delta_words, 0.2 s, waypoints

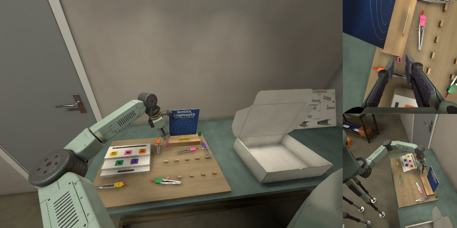R -35 443 510, 30 95 11, 35 -1 -94, 26. Base. Camera 562, 0 51 86, 100 0 0

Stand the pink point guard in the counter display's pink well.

R right 4 down 12 away 3 ccw 1 B500500500
